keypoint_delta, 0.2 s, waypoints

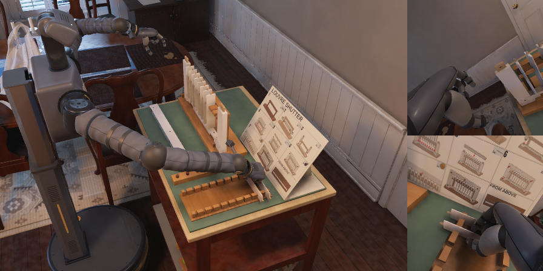R 176 1141 1142, -13 94 31, 93 1 36, 5, tips 15 32 124, 16 62 125, 6 44 74, -10 40 66, -21 40 59. L -237 866 1766, 31 94 15, -84 35 -41, 43, tips 15 -7 124, 15 -86 125, 6 -43 74, -10 -40 66, -22 -39 59. Base. Camera 1191, -1 63 78, 100 1 0

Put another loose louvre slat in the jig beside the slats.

R501500501503500500493500496t500504500i500495500m500499499r500500499l500500500 L500499500496503499504500502t500500500i500500500m500500500r500500500l500500500
